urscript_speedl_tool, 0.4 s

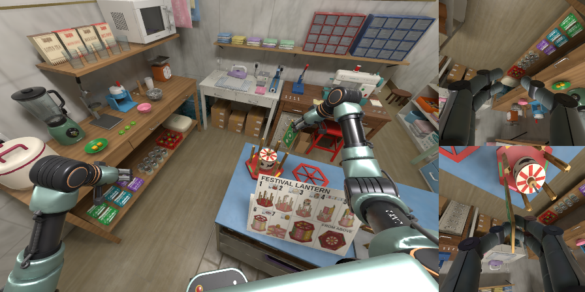R 373 473 561, -21 90 39, -95 -10 -28, 0, tips 0 -8 144, 12 7 146, -12 7 146. L -364 488 300, -7 87 49, -99 0 -15, 26, tips 0 22 145, 12 -21 147, -12 -20 146. Base. Camera 804, 0 73 69, 100 0 0

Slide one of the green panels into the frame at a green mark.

speedl(in_tool([0.008, 0.010, 0.022, -0.01, 0.03, -0.01]), a=5) # right
rq_move(255) # right
set_thumb([0.000, 0.000, 0.000]) # right
set_index([0.000, 0.000, 0.000]) # right
set_middle([0.000, 0.000, 0.000]) # right
speedl(in_tool([0.000, 0.000, 0.000, 0.00, 0.00, 0.00]), a=5) # left
rq_move(203) # left
set_thumb([0.000, 0.000, 0.000]) # left
set_index([0.000, 0.000, 0.000]) # left
set_middle([0.000, 0.000, 0.000]) # left
set_base([0.000, 0.000, 0.000])
